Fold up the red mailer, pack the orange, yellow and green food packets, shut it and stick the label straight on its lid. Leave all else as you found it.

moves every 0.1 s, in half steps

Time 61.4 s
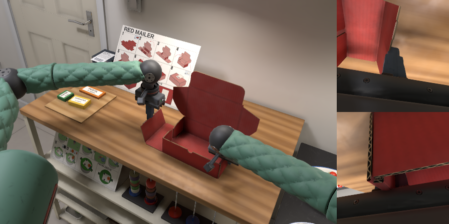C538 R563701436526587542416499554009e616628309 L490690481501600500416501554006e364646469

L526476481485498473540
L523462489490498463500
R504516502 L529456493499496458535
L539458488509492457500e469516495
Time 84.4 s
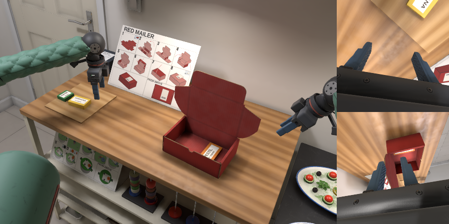C538 R595652425458587528445500417030e622636286 L432676506501600500510500600080e321646454

L376520564500542502500
L395528556500538502500e455522475
L412536546500532500500e466518480
L441532531502524500500e481512488
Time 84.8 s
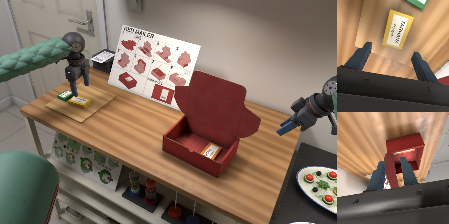C538 R595652425458587528445500417030e622636287 L411683517501600499535501594080e309651447

L460524520502516500500
L481510508
L494500501
hold
hold
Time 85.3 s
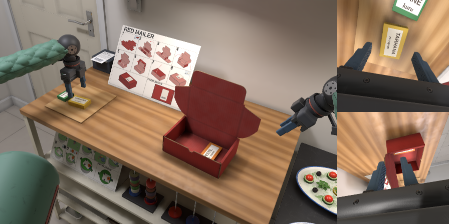C538 R595652425458587528445500417030e622636287 L407686520501600500539500592080e306653445

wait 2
L502496496
L503496494
L503496494
hold
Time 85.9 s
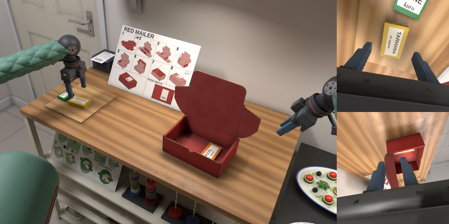C538 R595652425458587528445500417030e622636287 L407686519501600500540500592080e306653445

hold
L502502498
L504530496500498500500
L503562494500496500500
L502570496
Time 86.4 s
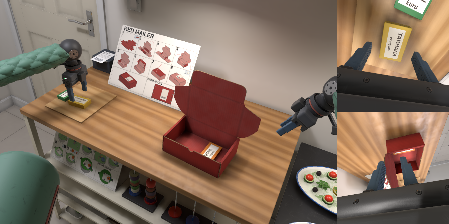C538 R595652425458587528445500417030e622636287 L408693519501600500538500592080e306655445

L500556498
L502528498
hold
L502496496
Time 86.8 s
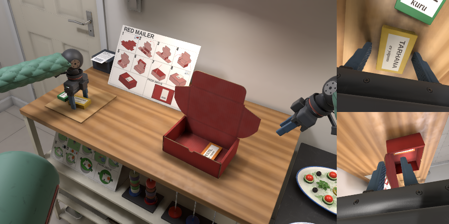C538 R595652425458587528445500417030e622636287 L408701519501600500538500593080e305657445

L500496496500500502473
L500496498
L502496498500500500500
hold
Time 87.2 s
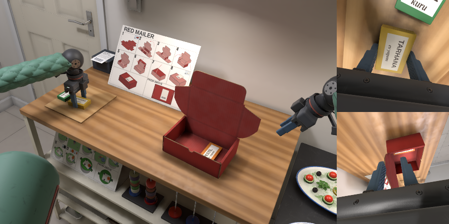C538 R595652425458587528445500417030e622636287 L408701519500600500538500593056e305657445

hold
L500496498
hold
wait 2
L502460498
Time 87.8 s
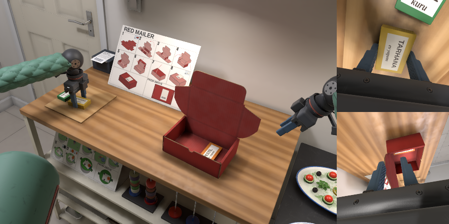C538 R595652425458587528445500417030e622636287 L408700519500600500538500593055e305657445

L502420496500498500500e517474510
L509382493500492500500
L523368485502482500500
L563394465500466500500
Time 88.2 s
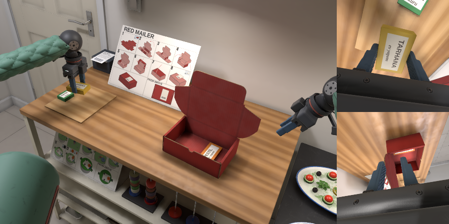C538 R595652425458587528445500417030e622636287 L411677517501600500529500596055e308651447

L601436445500452500500e569468541
L626472434500446500500e579474546
L633488429500442500500e588476547
L631496429500442500500e594480546
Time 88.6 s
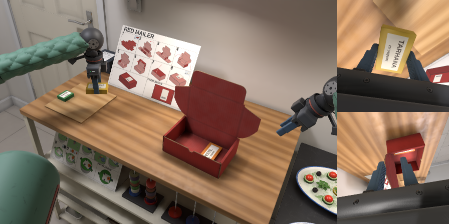C538 R596652425458587528445500417030e622636287 L437672504500600500490500600055e321645454

L631498427500442500500e597478544
L633496427500442500500e601478541
L631496427500444498500e609478538
L629496430500444498500e612478534
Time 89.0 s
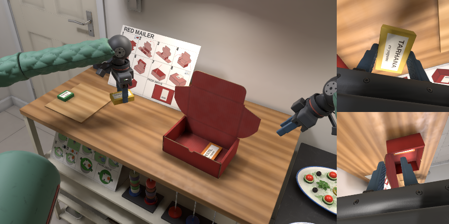C538 R596652425458587528445500417030e622636287 L465672490500600500452500588055e340640462

L631498429500442498500e620478531
L629498430500442500500e624478527
L633500427500444500500e631478522
L633500429500458498500e637484517
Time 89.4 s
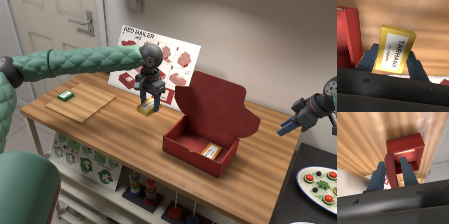C538 R596652425458586528445500417030e622636286 L492673475499600500421499562055e364634467

L628502434500476498500e634492512
L626504434500488498500e635492505
L622506436e635496499
L610510442e622500495
